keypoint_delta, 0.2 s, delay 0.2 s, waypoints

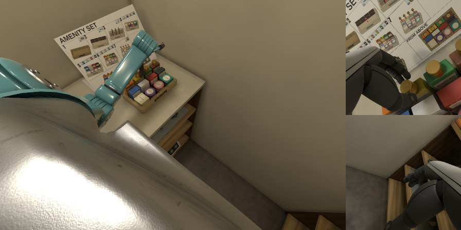R 313 738 -195, 0 100 0, 93 0 36, 96, tips 15 -12 123, 21 106 124, 4 106 125. L -171 502 546, 0 100 0, 80 0 -59, 28, tips 15 -25 124, 24 -68 125, 7 -68 125. Base. Head 40 58. Camera 1473, 0 85 53, 100 0 0

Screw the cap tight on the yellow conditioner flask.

R500500500501500498500500500t500500500 L500501500496499501504499497t500499500i500500500m500501500 E499500
